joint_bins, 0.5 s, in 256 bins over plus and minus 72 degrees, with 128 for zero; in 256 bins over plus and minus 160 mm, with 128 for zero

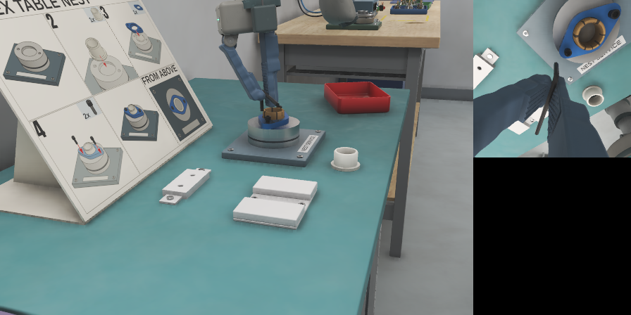R joints -23 48 96 8 43 -128, 526 239 103, -16 4 -99, -57 -82 6, 4. Torso joints 315. Camera 19 829 297, 65 -67 -35, -72 -69 -2

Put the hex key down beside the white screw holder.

112 143 104 124 139 116 0 128
